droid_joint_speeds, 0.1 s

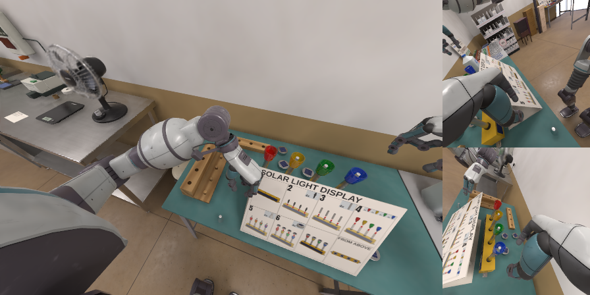R joints 93 81 -68 111 111 -67 -35, 582 -384 364, 0 0 -100, 48 88 0, 37, tips 21 19 153, 21 97 154, 9 55 92. L joints 50 41 -40 134 84 -87 -20, 393 43 214, -12 0 -99, 9 100 -1, 13, tips 21 -34 153, 23 -81 155, 8 -54 93. Torso joints 520. Base. Camera 159 28 691, 62 23 -75, 35 -94 0

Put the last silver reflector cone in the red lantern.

[-0.01, 0.00, 0.00, -0.01, 0.00, 0.00, -0.01, 0.69, 0.000, 0.000, 0.000, 0.000, 0.000, 0.000, 0.000, 0.000, 0.000, -0.52, 0.23, 0.01, 0.03, -0.17, 0.16, -0.38, 0.90, 0.000, 0.000, 0.000, 0.000, 0.000, 0.000, 0.000, 0.000, 0.000, 0.002, 0.000, 0.000, 0.00]
